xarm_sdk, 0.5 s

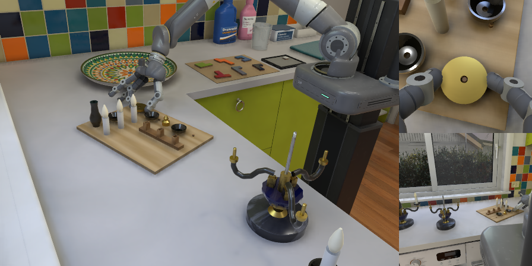R 671 -309 34, 50 37 -79, 58 -81 -1, 49, tips 0 -39 176, 30 116 164, 0 34 177, -30 115 165. Camera 1015 836 609, -40 -76 -50, -90 44 5
arm.set_servo_cartesian([670.9, -308.6, 33.6, -179.4, -38.2, 35.3])
arm.set_gripper_position(276)
arm.move_thumb(0.0, -39.3, 175.9)
arm.move_index(30.3, 116.2, 163.6)
arm.move_middle(0.0, 33.5, 177.2)
arm.move_ring(-30.3, 114.7, 165.4)

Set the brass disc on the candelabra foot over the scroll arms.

arm.set_servo_cartesian([670.9, -309.0, 45.4, -179.7, -38.2, 35.5])
arm.set_gripper_position(193)
arm.move_thumb(0.0, -25.4, 173.0)
arm.move_index(30.3, 101.2, 173.5)
arm.move_middle(0.0, 17.9, 173.3)
arm.move_ring(-30.3, 101.5, 173.3)
